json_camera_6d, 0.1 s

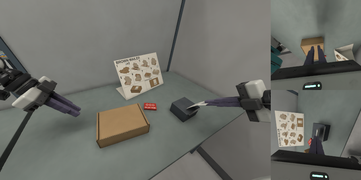R 351 60 430, -33 17 93, 31 95 -6, 0. L -258 94 394, 47 61 64, -32 -56 77, 16. Base. Camera 1275, 0 -81 -59
{"right": {"position": [0.351, 0.060, 0.430], "rotation": [0.889, -0.271, 0.369, 0.314, 0.948, -0.061], "gripper": 0.000}, "left": {"position": [-0.258, 0.094, 0.394], "rotation": [-0.820, 0.567, 0.070, -0.320, -0.557, 0.767], "gripper": 0.016}, "base": [0.000, 0.000, 0.000]}

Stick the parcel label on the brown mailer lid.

{"right": {"position": [0.354, 0.050, 0.415], "rotation": [0.889, -0.274, 0.368, 0.332, 0.937, -0.105], "gripper": 0.000}, "left": {"position": [-0.258, 0.094, 0.394], "rotation": [-0.821, 0.567, 0.070, -0.320, -0.557, 0.766], "gripper": 0.016}, "base": [0.000, 0.000, 0.000]}
